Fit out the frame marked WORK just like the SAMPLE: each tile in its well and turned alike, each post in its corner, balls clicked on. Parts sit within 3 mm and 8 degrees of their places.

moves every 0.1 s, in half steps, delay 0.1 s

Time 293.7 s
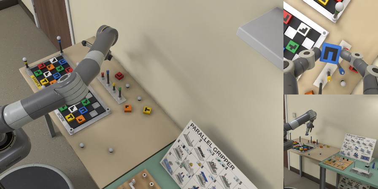C553 R451822541469594515531495595037t500469676i530616664m500529678r470616663e445739437

R471544450498420501500e504516518
R472554453496422502500e504520525
R475564459496422500500e504524531
R479574468497424499500
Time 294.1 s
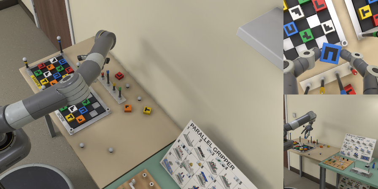C553 R445832530466594495472495596037t500469676i530616664m500529678r470616663e447743439

R485582479498428501500
R489576487498444501500
R496556496497466499500
R499536498499482498500
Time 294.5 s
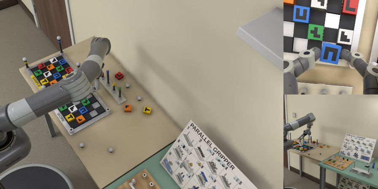C553 R442849525472594479431495572037t500469676i530616664m500529678r470616663e447749447

R499524498
R500516500
R500506500e505512497
Re504508496
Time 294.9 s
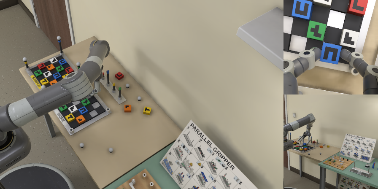C553 R443854525474594478427496568037t500469676i530616664m500529678r470616663e448751450

hold
hold
R502502499504500503500
R504506498506500508500
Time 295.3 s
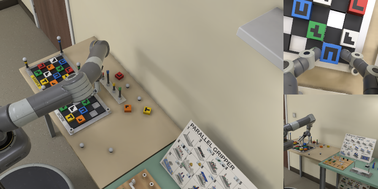C553 R442854525473594478427495569037t500469676i530616664m500529678r470616663e448753449

R505512497504500516500
R504518500501500520500
R501520502
R496514500500500504500
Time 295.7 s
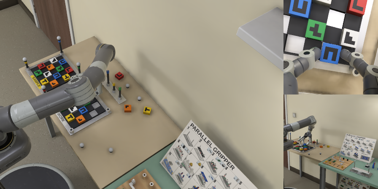C553 R443857525463591480428486568037t500469676i530616664m500529678r470616663e450757448

R497506499
hold
R504502500500500496500
R508502498499500494500t500501500i500499501m500497499r500499501
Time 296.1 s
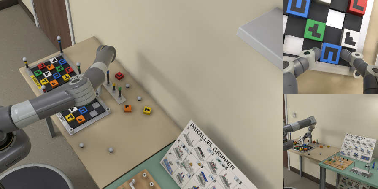C553 R443858525463591480429486568036t500469675i530616664m500529678r470616663e451759448

R502504499500500487500i500500501m500499500r500500501
R496504500500500482500t500499500i500500499m500501500r500500499
R496502500500500487500t500497500i500499500m500502500r500499500
Rt500495500m500503500
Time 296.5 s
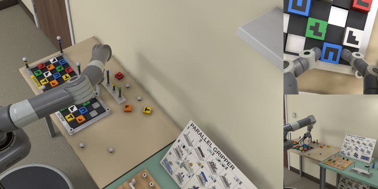C553 R443858525472594480427493568038t500469675i530615664m500530679r470615664e449756448

Rt500495500i500501499m500504500r500501499
Rt500493501i500505497m500505500r500505497
Rt500493501i500506496r500506496
Ri500506495r500506495
